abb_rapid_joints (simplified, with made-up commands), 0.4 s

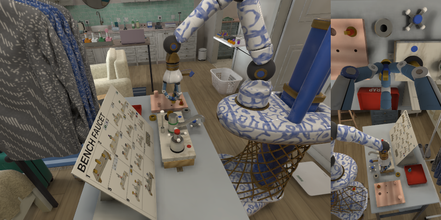R joints 23 19 28 115 -12 49 -57, 455 8 130, -1 0 -100, 37 93 -1, 12, tips 0 -14 145, 12 7 144, -12 7 145. Torso joints 519. Base. Camera 446 729 536, 6 -83 -56, -100 -4 -4
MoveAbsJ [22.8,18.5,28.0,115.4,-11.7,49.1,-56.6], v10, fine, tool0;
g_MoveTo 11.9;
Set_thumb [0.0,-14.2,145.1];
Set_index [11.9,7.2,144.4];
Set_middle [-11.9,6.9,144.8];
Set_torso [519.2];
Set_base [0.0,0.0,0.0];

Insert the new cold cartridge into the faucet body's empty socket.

MoveAbsJ [13.8,21.2,29.5,110.0,-12.8,52.3,-46.4], v200, fine, tool0;
g_MoveTo 0.0;
Set_thumb [0.0,-3.5,139.4];
Set_index [-1.5,-1.5,135.9];
Set_middle [3.0,-1.1,135.9];
Set_base [0.2,-0.1,0.0];
